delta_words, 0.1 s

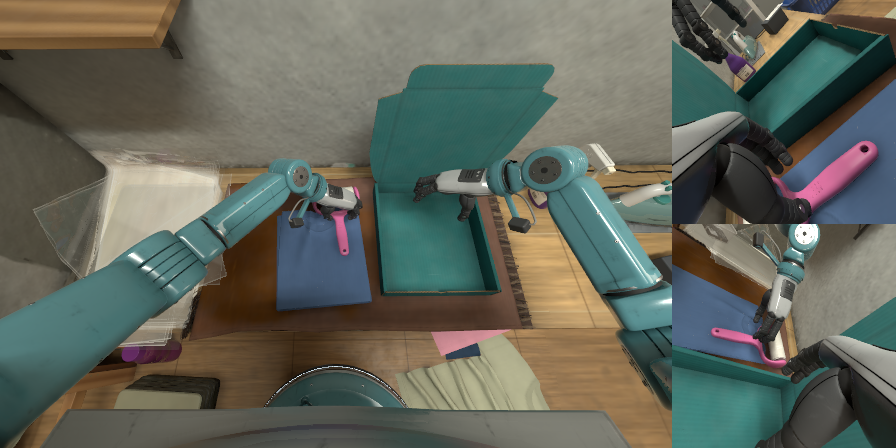R 234 525 288, 0 100 0, -87 -1 50, 90, tips 15 -6 124, 21 99 125, 4 99 125. L 12 637 320, 0 100 3, -99 0 -14, 40, tips 15 -19 124, 21 -74 125, 4 -75 126. Base. Head 0 65. Camera 725, 0 91 42, 100 0 0

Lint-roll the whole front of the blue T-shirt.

R open 1t500500500i500500500m500500500 L away 4 tipaway 1 open 1t500500500i500500500m500500500 B500500500 E501500
